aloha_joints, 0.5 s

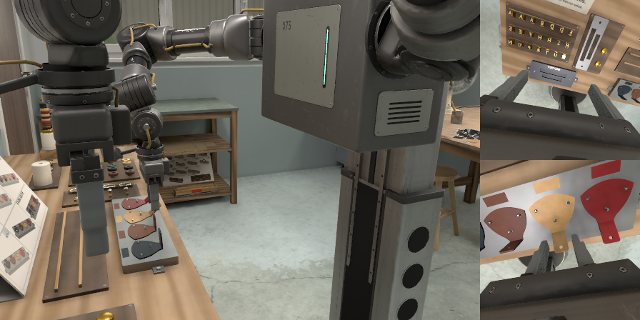R joints 88 46 -121 125 -63 -18 -12, 376 -303 47, -1 1 -100, -4 -100 -1, 42. L joints 117 31 -115 101 -75 20 158, 534 248 273, 0 0 -100, 0 -100 0, 110. Torso joints 733. Base. Camera 539 655 450, -38 -88 -29, -92 39 1
[2.034, 0.533, -2.014, 1.762, -1.303, 0.352, 2.759, 1.00, 1.542, 0.794, -2.110, 2.183, -1.106, -0.320, -0.216, 0.38, 0.733, 0.000, 0.000, 0.000]

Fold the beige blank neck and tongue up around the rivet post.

[2.034, 0.532, -2.014, 1.761, -1.303, 0.352, 2.758, 1.00, 1.500, 0.775, -2.139, 2.139, -1.056, -0.362, -0.250, 0.38, 0.733, 0.000, 0.000, 0.000]
